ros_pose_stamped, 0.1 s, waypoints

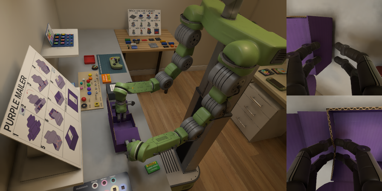R 471 -86 833, 0 -1 -100, -6 100 -1, 0, tips 19 -7 145, 18 7 143, -18 7 142, -18 -7 144. L 456 178 851, 3 -50 -87, -4 86 -50, 30, tips 18 8 147, 18 -38 146, -18 -39 146, -18 7 147. Base. Camera 607 677 1767, -25 -69 -68, -96 24 11
right_pose: {position: {x: 0.4709, y: -0.0862, z: 0.8335}, orientation: {x: 0.028, y: -1.000, z: 0.005, w: 0.002}}
right_gripper: {position: 0.0000}
right_thumb: {thumb_x: 0.0188, thumb_y: -0.0068, thumb_z: 0.1450}
right_index: {index_x: 0.0184, index_y: 0.0066, index_z: 0.1426}
right_middle: {middle_x: -0.0184, middle_y: 0.0069, middle_z: 0.1424}
right_ring: {ring_x: -0.0184, ring_y: -0.0068, ring_z: 0.1436}
left_pose: {position: {x: 0.4557, y: 0.1776, z: 0.8507}, orientation: {x: -0.025, y: 0.965, z: -0.259, w: 0.009}}
left_gripper: {position: 0.0305}
left_thumb: {thumb_x: 0.0184, thumb_y: 0.0082, thumb_z: 0.1469}
left_index: {index_x: 0.0184, index_y: -0.0382, index_z: 0.1462}
left_middle: {middle_x: -0.0184, middle_y: -0.0386, middle_z: 0.1464}
left_ring: {ring_x: -0.0184, ring_y: 0.0075, ring_z: 0.1469}
base: {forward: 0.0000, left: 0.0000, turn_left: 0.000}

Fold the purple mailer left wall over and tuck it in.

right_pose: {position: {x: 0.4693, y: -0.0866, z: 0.8279}, orientation: {x: 0.028, y: -1.000, z: 0.002, w: 0.002}}
right_thumb: {thumb_x: 0.0190, thumb_y: 0.0069, thumb_z: 0.1377}
right_index: {index_x: 0.0184, index_y: -0.0051, index_z: 0.1377}
right_middle: {middle_x: -0.0184, middle_y: -0.0044, middle_z: 0.1382}
right_ring: {ring_x: -0.0184, ring_y: 0.0065, ring_z: 0.1374}
left_pose: {position: {x: 0.4561, y: 0.1620, z: 0.8531}, orientation: {x: -0.023, y: 0.973, z: -0.231, w: 0.009}}
left_gripper: {position: 0.0384}
left_thumb: {thumb_x: 0.0188, thumb_y: 0.0074, thumb_z: 0.1464}
left_index: {index_x: 0.0184, index_y: -0.0463, index_z: 0.1463}
left_middle: {middle_x: -0.0184, middle_y: -0.0464, middle_z: 0.1473}
left_ring: {ring_x: -0.0184, ring_y: 0.0074, ring_z: 0.1468}
base: {forward: -0.0003, left: 0.0001, turn_left: 0.000}
